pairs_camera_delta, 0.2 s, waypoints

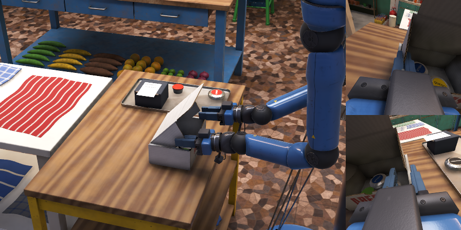R 117 -8 2026, -94 -3 35, 32 -49 81, 32. L 22 92 1878, -95 -1 31, 27 -53 80, 6. Base. Camera 1184, -1 -85 -53

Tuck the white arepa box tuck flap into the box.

R: position x=+18 y=-6 z=-14 rotation rx=+0.0 ry=-2.5 rz=-0.4 | L: position x=+0 y=+0 z=+0 rotation rx=+0.0 ry=+0.0 rz=+0.0 grip=-2 | base forward=+0 left=+0 turn_left=+0.0
